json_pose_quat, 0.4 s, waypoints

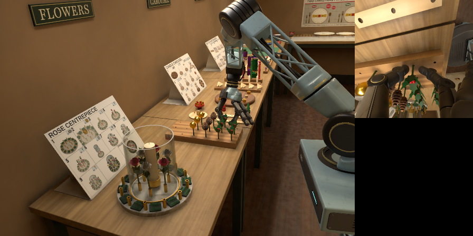R 455 -513 67, 13 28 -95, -90 43 0, 23, tips 0 -24 176, 30 125 157, 0 22 178, -30 125 157. Camera 377 817 692, 23 -88 -41, -97 -22 -7
{"arm": {"position": [0.455, -0.513, 0.067], "rotation": [0.132, -0.526, 0.836, 0.084], "gripper": 0.023, "thumb": [0.000, -0.024, 0.176], "index": [0.030, 0.125, 0.157], "middle": [0.000, 0.022, 0.178], "ring": [-0.030, 0.125, 0.157]}}

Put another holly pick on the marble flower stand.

{"arm": {"position": [0.460, -0.503, 0.057], "rotation": [0.131, -0.526, 0.836, 0.082], "thumb": [0.000, -0.024, 0.175]}}
